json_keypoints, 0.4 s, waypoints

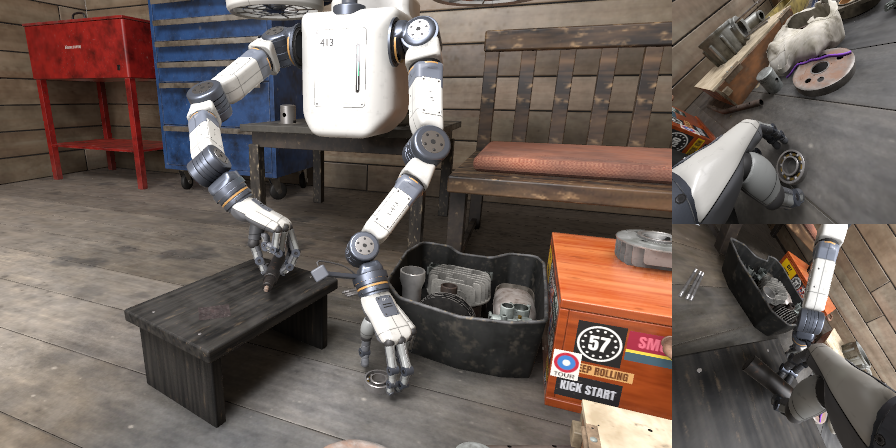R 451 17 184, 13 11 -99, -39 92 5, 20, tips 15 30 124, 24 65 125, 6 65 125, -9 41 58, -21 41 53. L 467 237 26, 6 -5 -100, -57 -82 0, 70, tips 15 -4 124, 24 -89 126, 6 -89 126, -10 -40 66, -22 -39 60. Camera 1115 431 497, -88 -38 -28, -40 92 0
{"right": {"points": [434.9, 4.4, 302.3, 458.5, -1.4, 183.1, 443.1, 35.5, 185.0], "thumb": [15.4, 29.6, 123.9], "index": [23.7, 64.5, 125.1], "middle": [6.1, 64.7, 125.3], "ring": [-9.5, 40.7, 57.6], "little": [-21.4, 40.7, 52.5]}, "left": {"points": [459.2, 242.7, 145.8, 441.2, 199.9, 26.4, 492.0, 273.9, 26.0], "thumb": [15.1, -4.3, 124.3], "index": [24.1, -89.1, 125.9], "middle": [5.9, -89.2, 125.5], "ring": [-9.8, -40.1, 65.8], "little": [-21.6, -39.0, 59.7]}}

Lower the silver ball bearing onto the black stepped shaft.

{"right": {"points": [436.9, 4.3, 321.6, 456.9, 5.0, 202.6, 447.2, 28.3, 203.8], "thumb": [17.5, 55.2, 114.2], "index": [22.0, 52.3, 121.3], "middle": [5.2, 51.7, 119.5], "ring": [-10.5, 41.7, 56.6], "little": [-21.4, 41.7, 50.5]}, "left": {"points": [459.0, 242.6, 139.2, 441.3, 199.9, 19.7, 492.1, 273.9, 19.4], "thumb": [15.2, -4.2, 124.3], "index": [24.2, -89.2, 125.9], "middle": [5.9, -89.4, 125.5], "ring": [-9.8, -40.2, 65.9], "little": [-21.3, -38.5, 59.5]}}
